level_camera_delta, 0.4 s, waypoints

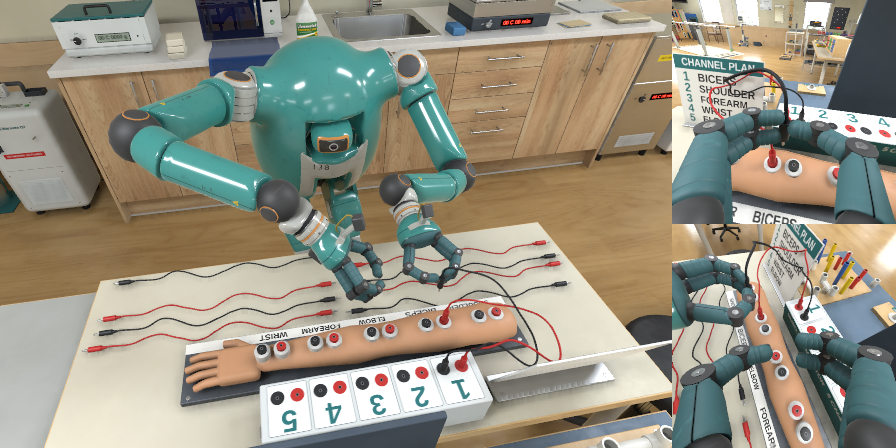R 71 564 469, 74 64 -23, -18 -14 -97, 22, tips 0 -20 129, 12 19 131, -12 19 130. L 194 593 497, 30 23 -93, -95 0 -31, 4, tips 0 12 129, 12 -8 130, -12 -11 131. Base. Camera 780, -1 67 74, 100 1 0

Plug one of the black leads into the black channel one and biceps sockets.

R429502575498495551499t500500500m500500500 L485547489500500500496t500485489i500510493m500514492 B500500500
